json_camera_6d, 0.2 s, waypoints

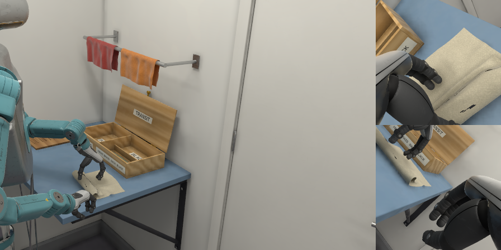R -366 315 1432, 11 73 67, 46 -64 62, 17, tips 15 31 124, 21 63 125, 4 63 125. L -408 216 1661, -27 94 21, -76 -8 -64, 70, tips 15 -5 125, 21 -90 125, 4 -90 125. Base. Camera 1675, 9 -93 -36
{"right": {"position": [-0.366, 0.315, 1.432], "rotation": [-0.881, -0.242, 0.407, 0.461, -0.636, 0.619], "gripper": 0.017, "thumb": [0.015, 0.031, 0.124], "index": [0.021, 0.063, 0.125], "middle": [0.004, 0.063, 0.125]}, "left": {"position": [-0.408, 0.216, 1.661], "rotation": [0.587, 0.338, -0.736, -0.762, -0.076, -0.643], "gripper": 0.070, "thumb": [0.015, -0.005, 0.125], "index": [0.021, -0.090, 0.125], "middle": [0.004, -0.090, 0.125]}, "base": [0.000, 0.000, 0.000]}

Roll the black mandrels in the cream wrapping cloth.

{"right": {"position": [-0.367, 0.315, 1.432], "rotation": [-0.877, -0.245, 0.413, 0.468, -0.631, 0.619], "gripper": 0.018, "thumb": [0.015, 0.030, 0.124], "index": [0.021, 0.064, 0.125], "middle": [0.004, 0.063, 0.125]}, "left": {"position": [-0.409, 0.214, 1.660], "rotation": [0.586, 0.343, -0.734, -0.774, -0.032, -0.633], "gripper": 0.074, "thumb": [0.015, -0.003, 0.124], "index": [0.021, -0.091, 0.125], "middle": [0.004, -0.092, 0.125]}, "base": [0.000, 0.000, -0.001]}
